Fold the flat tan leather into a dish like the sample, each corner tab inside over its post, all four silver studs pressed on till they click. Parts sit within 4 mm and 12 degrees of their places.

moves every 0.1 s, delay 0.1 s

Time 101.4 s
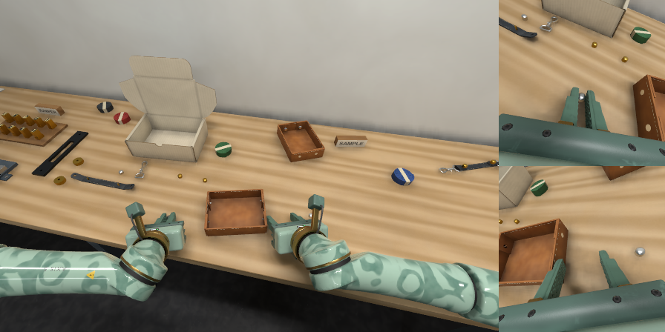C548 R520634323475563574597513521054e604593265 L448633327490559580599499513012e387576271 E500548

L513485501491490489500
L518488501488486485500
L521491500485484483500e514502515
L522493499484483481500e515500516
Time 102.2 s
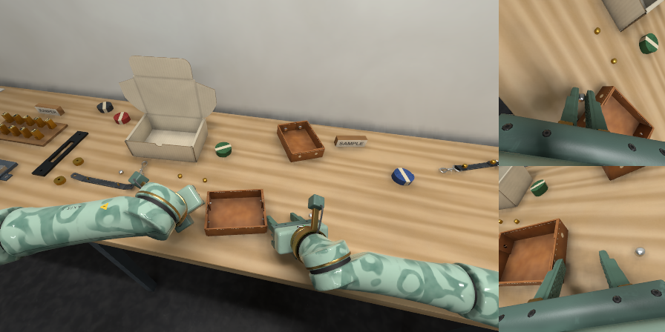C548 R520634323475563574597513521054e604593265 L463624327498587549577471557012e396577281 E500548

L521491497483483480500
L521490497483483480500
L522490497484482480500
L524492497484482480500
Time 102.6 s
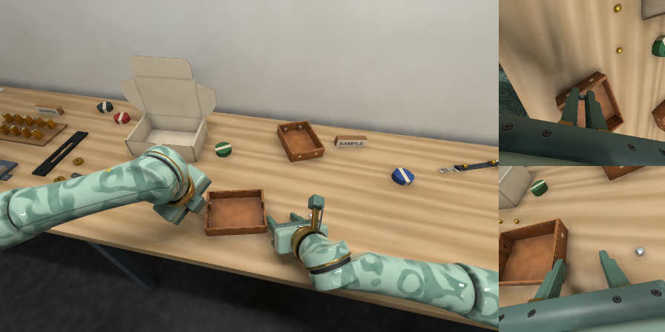C548 R520634323475563574597513521054e604593265 L472620326514595528550469581012e399575284 E500548

L525496496484483480500
L527499495483483480500
L529501495484483480500
L530502495485484481500
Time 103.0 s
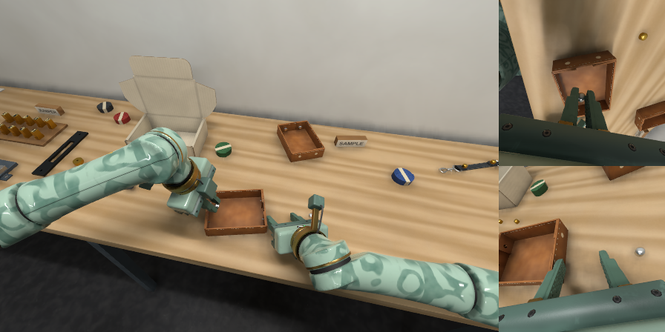C548 R520634323475563574597513521054e604593265 L484619324537592511519481596012e401579284 E500548

L529503496486485483500
L527505497489487486500
L524509498492491490500
L519509499496496494500
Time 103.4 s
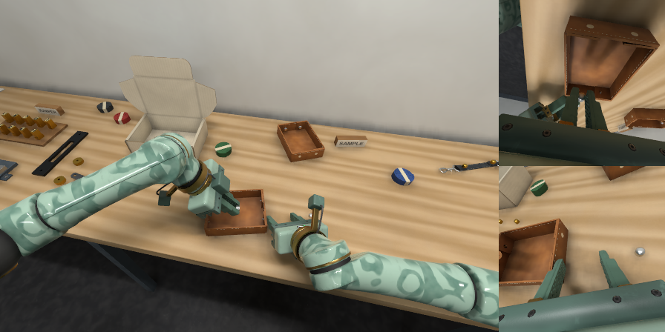C548 R520634323475563574597513521054e604593265 L496621323555583504496498600012e406585282 E500548

L512508500
L507505500
hold
hold
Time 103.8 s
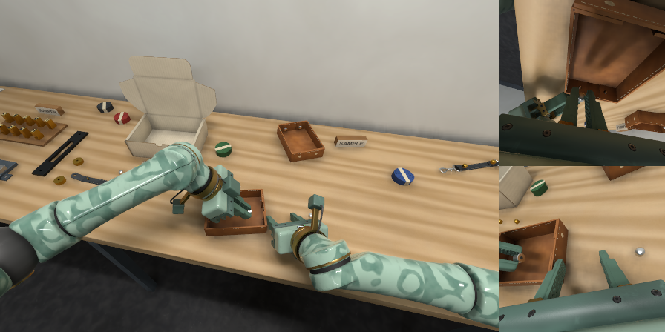C548 R520634323475563574597513521054e604593265 L500624323558581503494500600012e409587282 E500548

hold
L501502499
L502506500
L505511500
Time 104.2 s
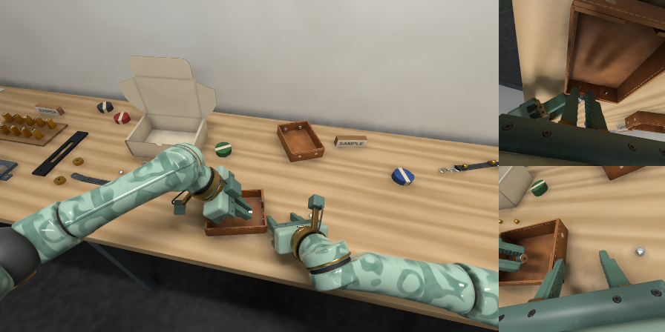C548 R520634323475563574597513521054e604593265 L501625323558582503494500600012e409588282 E500548

L506514500
L508514500
L509511500
L508507500501500501500
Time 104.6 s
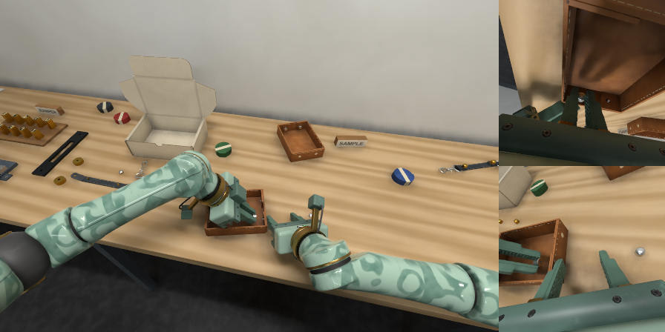C548 R520634323475563574597513521054e604593265 L504631323558582503494500600012e413590281 E500548

L507504500
L506503500
L505503501
L505502500
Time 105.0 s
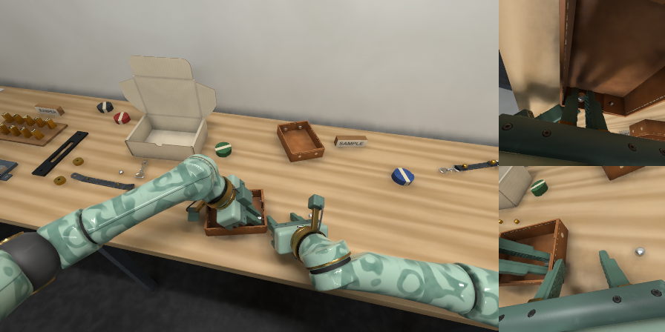C548 R520634323475563574597513521054e604593265 L507633323557582504494500600012e415591281 E500548

L504502500
L503502499
L502503499
hold
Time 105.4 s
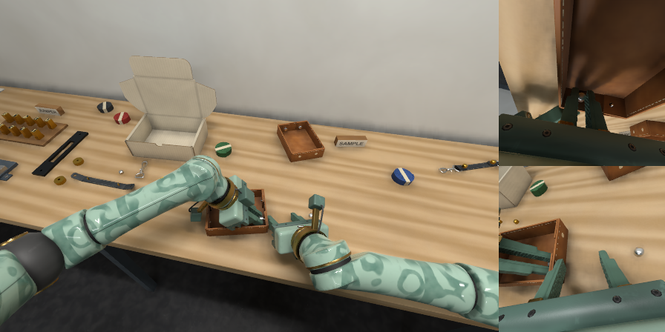C548 R521634323476563574597513521054e604593265 L507633324557582504494499600012e416592281 E500548

L501502499
hold
hold
hold
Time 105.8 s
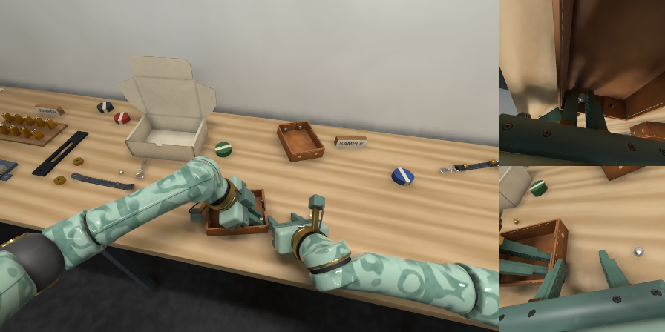C548 R521634323476563574597513521054e604593265 L507634323557582504494499600012e416592281 E500548

L500500500
L499500499
L497499499
L496498499
L494497500
L492496499
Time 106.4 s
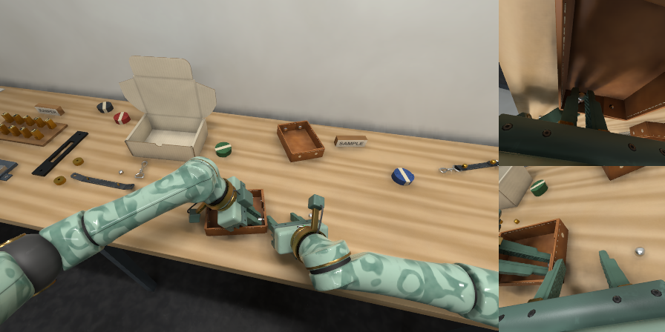C548 R520634323475563574597513521054e604593265 L506634323557582504494499600012e415591281 E500548

L491491499
L492487499
L493485500
L493485499
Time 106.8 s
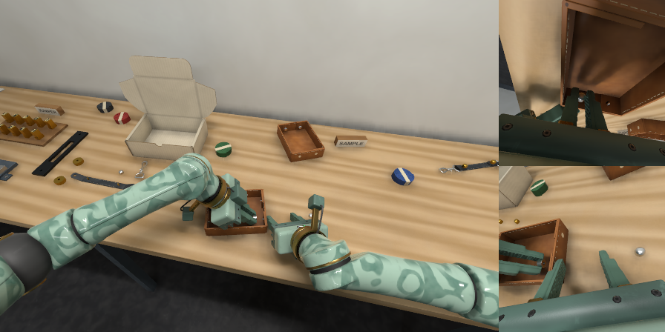C548 R520634323475563574597513521054e604593265 L503630323557582504494499600012e411589281 E500548

L494488499
L496491499
hold
hold
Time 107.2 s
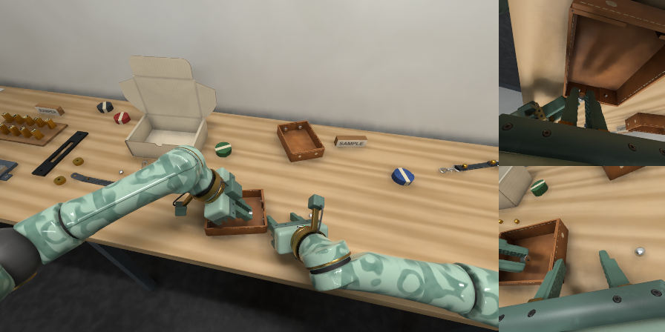C548 R520634323475563574597513521054e604593265 L500625323557582504494499600012e409587282 E500548

hold
L501503499
L503506499
L506510500499500499500
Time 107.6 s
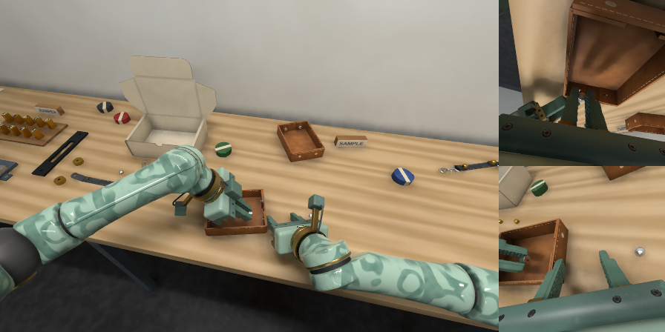C548 R520634323475563574597513521054e604593265 L501626323557582504494500600012e410588282 E500548

L509512500
L509511500
L509508499
L508506500
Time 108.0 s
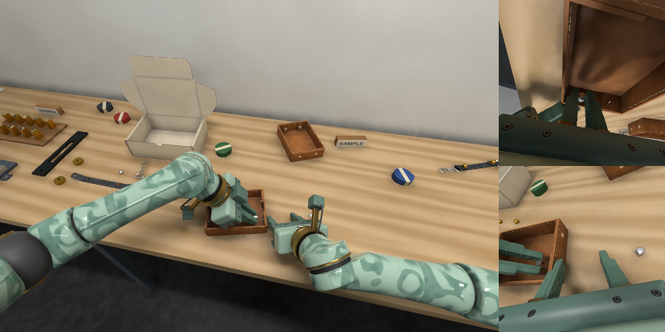C548 R520634323475563574597513521054e604593265 L504631323558582503494501600012e413590281 E500548

L507504500
L506503500
L505502500
L504502500
